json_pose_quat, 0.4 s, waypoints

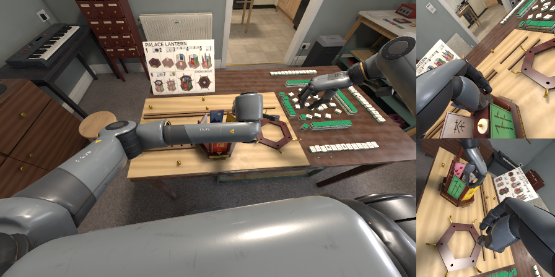R 452 -443 267, 1 0 -100, 57 82 1, 11, tips 17 33 123, 25 60 125, 6 60 124, -13 40 67. L 483 -204 185, 6 -1 -100, -96 26 -6, 5, tips 17 -37 123, 24 -57 124, 6 -61 124, -14 -43 56. Base. Head -8 58. Camera 119 -10 646, 53 -8 -84, -14 -99 0
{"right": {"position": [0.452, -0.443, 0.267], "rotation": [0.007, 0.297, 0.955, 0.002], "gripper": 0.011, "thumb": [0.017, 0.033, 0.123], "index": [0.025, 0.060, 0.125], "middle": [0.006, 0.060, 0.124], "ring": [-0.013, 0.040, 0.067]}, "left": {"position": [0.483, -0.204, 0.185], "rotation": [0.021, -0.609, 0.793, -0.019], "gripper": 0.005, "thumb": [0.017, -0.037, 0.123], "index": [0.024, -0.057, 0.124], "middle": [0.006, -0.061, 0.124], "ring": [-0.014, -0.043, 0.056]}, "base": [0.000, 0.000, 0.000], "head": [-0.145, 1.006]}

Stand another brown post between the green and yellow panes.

{"right": {"gripper": 0.010, "index": [0.024, 0.060, 0.125]}, "left": {"position": [0.483, -0.204, 0.184], "gripper": 0.008, "thumb": [0.017, -0.035, 0.123], "index": [0.024, -0.059, 0.125], "middle": [0.006, -0.062, 0.125]}}
